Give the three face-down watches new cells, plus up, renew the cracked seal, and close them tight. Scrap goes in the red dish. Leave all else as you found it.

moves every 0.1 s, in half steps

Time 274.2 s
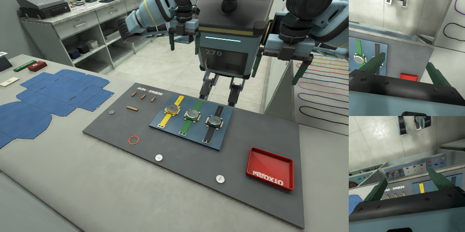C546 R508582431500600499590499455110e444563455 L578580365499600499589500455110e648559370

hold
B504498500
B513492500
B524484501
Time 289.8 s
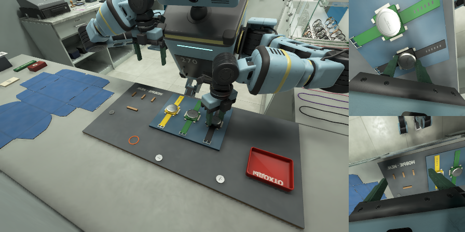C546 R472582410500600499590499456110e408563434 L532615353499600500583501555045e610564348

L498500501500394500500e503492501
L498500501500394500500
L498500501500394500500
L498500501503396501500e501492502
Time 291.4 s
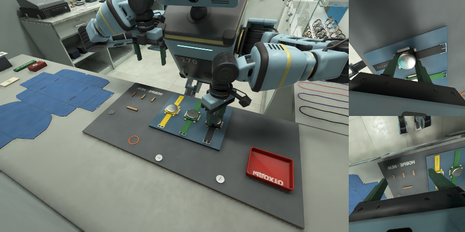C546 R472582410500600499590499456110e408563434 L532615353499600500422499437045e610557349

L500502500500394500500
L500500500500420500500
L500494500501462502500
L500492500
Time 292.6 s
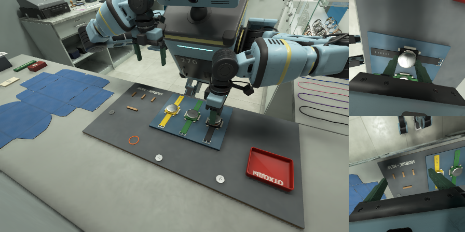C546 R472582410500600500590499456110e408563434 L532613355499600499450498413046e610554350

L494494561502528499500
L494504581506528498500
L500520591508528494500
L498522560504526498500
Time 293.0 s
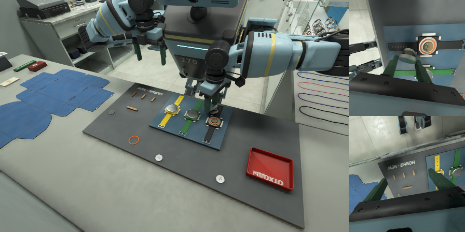C546 R472582410500600499590499456110e408563434 L531613371500600499433499426046e606553349

L498522536502526499500
L500526520502516499500
L499526507
L500516500
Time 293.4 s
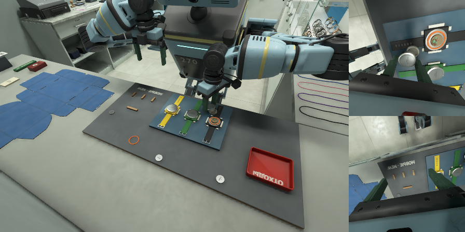C546 R472582410500600499590499456110e408563434 L531616374500600499426499432046e604554348

L500514500500500500514
L500514500502500499509
hold
hold
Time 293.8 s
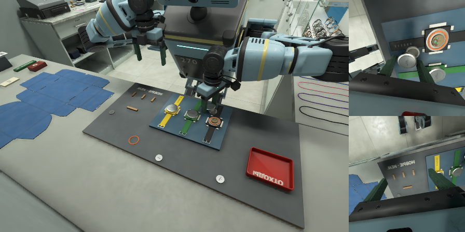C546 R472582410500600500590499456110e408563434 L530618374500600500426500432055e603555348

hold
hold
L500494500
L502486499
L500472491e507482506
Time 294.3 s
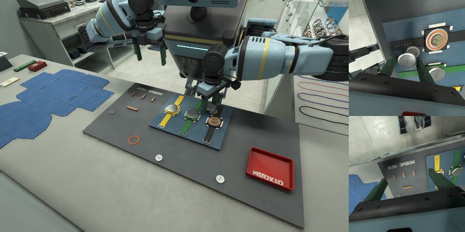C546 R472582410500600500590499456110e408563434 L530616374500600500426500432055e604555348

L502466480500500500480e512480508
L504470455
L508480433
L508490429
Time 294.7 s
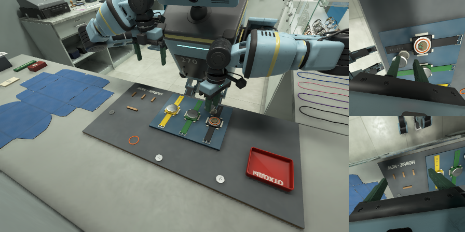C546 R472582410500600499590499456110e408563434 L531610365500600500426500432035e608553350

L506498434
L505504450
L504506468
L502502484498500501500
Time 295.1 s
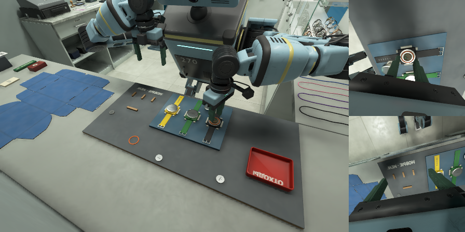C546 R472582410500600499590499456110e408563434 L532610353500600500426500432035e610555350

hold
L500500500
hold
hold
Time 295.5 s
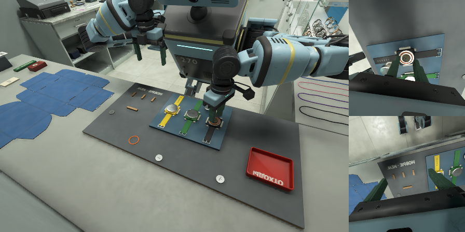C546 R472582410500600499590499456110e408563434 L532611353499600499426499432035e610555350

L501512502500500500496
L500522504
L500522504
L501516502
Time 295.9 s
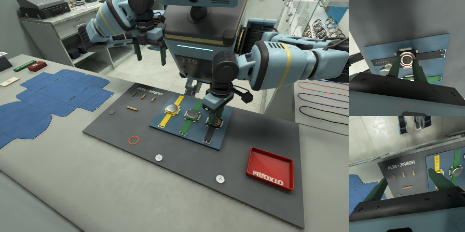C546 R472582410500600500590499456110e408563434 L532614353500600500426499433031e610557349

L500510500
L500506500
L500506500
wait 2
L500506500500500500493
hold
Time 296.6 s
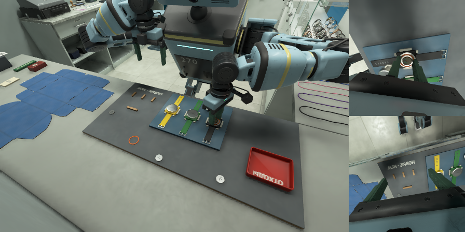C546 R472582410500600499590499456110e408563434 L532615353499600499426499432029e610557349

hold
hold
L500506500500500500496
hold
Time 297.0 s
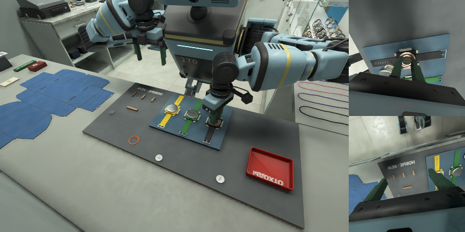C546 R472582410500600499590499456110e408563434 L532615353499600499426499433023e610557349

L500506500500500500494
hold
L500504500
L500500500
L500498500
L500496500
L500494500
hold
